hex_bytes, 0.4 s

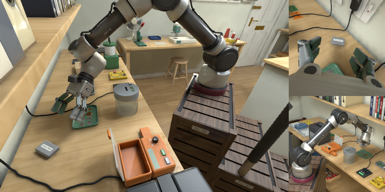R -287 382 416, -32 59 -74, -88 10 46, 94. Camera 480, 2 56 83, 100 -4 0

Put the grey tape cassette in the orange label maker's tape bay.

9EF838ADD7DA6B96B9295
